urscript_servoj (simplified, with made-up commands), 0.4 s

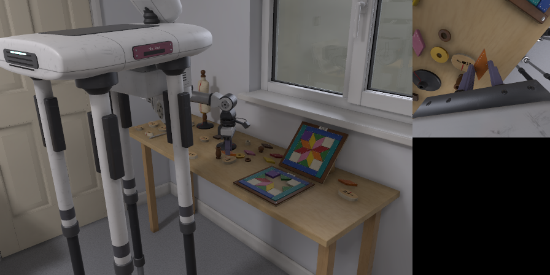R joints -69 89 100 140 98 85 -10, 548 -6 83, 1 0 -100, -88 -47 -1, 30. Torso joints 616. Base. Camera -643 -947 741, 69 62 -36, 66 -75 -4
servoj([-1.1991, 1.5588, 1.7378, 2.4504, 1.7163, 1.4764, -0.1743])
rq_move(185)
set_torso([0.616])
set_base([0.000, 0.000, 0.0000])

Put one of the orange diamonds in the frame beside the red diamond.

servoj([-0.7797, 1.5280, 1.7181, 2.3706, 1.7114, 1.4943, -0.1082])
rq_move(191)
set_torso([0.617])
set_base([0.000, 0.000, 0.0001])
